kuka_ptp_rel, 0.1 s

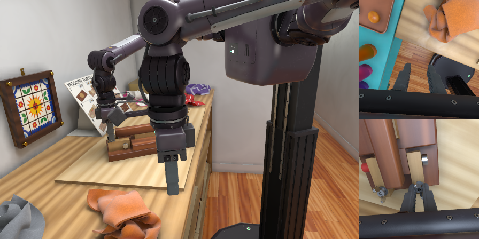R joints 88 31 -105 72 -74 3 136, 565 -202 916, 0 0 -100, 8 100 0, 12. L joints 113 56 -122 96 -76 11 115, 494 333 1010, 0 0 -100, -23 -97 0, 31. Torso joints 796. Base. Camera 615 736 1279, -31 -89 -32, -94 34 -4

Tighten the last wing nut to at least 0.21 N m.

R: PTP_REL {A1 -0.13, A2 -0.03, A3 0.29, A4 -0.29, A5 -0.22, A6 0.16, A7 5.95}
R: GRIP(23.1)
